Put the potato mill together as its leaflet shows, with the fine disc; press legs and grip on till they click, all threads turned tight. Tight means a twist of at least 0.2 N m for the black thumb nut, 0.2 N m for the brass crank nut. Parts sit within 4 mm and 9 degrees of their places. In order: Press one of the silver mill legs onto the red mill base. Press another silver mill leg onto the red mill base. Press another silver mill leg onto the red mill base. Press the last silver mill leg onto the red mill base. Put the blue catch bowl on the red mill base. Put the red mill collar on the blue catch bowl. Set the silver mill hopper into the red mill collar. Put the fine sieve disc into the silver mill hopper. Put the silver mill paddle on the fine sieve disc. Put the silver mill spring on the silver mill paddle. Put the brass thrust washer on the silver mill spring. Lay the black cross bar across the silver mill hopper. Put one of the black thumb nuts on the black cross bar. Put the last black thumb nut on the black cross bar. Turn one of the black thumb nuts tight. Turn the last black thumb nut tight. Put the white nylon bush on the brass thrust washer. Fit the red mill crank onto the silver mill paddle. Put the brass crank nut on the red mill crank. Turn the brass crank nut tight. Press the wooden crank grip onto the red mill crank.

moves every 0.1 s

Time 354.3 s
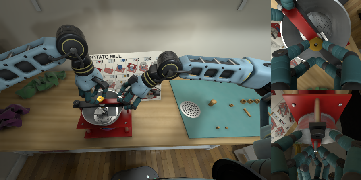C549 R488587313433574497505500400051t519467631i519533631m481511630r481487631e600547298 L461584314500600500442500419019t519518630i519482631m481494626r481506626e397545275

Rm500505502 L502499502500526500500
Rm500503501
Rm500499500
hold
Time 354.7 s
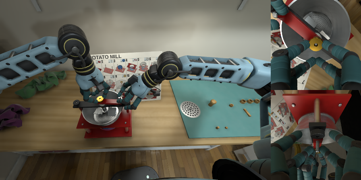C549 R488587313433574497505500400051t519467631i519533631m481514632r481487631e600547298 L462584315500600500425500434019t519518630i519482631m481494626r481506626e398545275

L500499498500496500500t500490497i500518493m500508497r500492497
Rm500497499 L498499495500477500500t500496499i500506498m500503499r500497499
Rm500496498 L496499492500455500500t500501500i500499500m500499500r500501500
Rm500498499 L495499490500439500500t500503500i500497500m500497500r500503500
